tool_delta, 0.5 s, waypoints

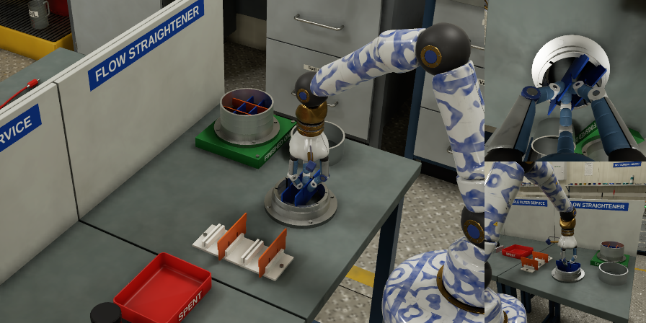R 142 1118 1463, 0 100 -1, -85 0 53, 0, tips 0 -9 146, 5 4 145, -5 4 145. Base. Camera 1185, 0 58 81, 100 0 0

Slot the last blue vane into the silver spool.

R500499509500500500527t500522486i475485478m524485479 B500500500
